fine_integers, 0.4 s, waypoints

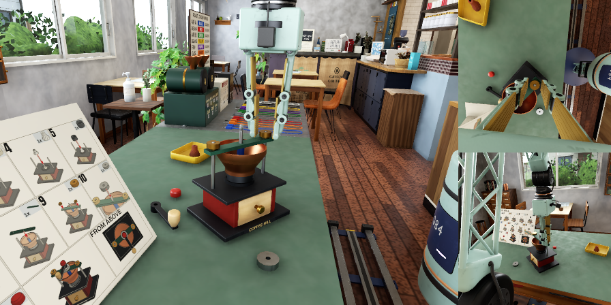R 545 -13 201, 0 0 -100, -99 12 0, 38. Camera 503 674 380, 17 -93 -34, -98 -19 2
54464,-1322,20135,20818,-23514,-19,3803

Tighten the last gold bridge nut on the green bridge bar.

54445,-1305,20149,27233,-15644,-11,3807
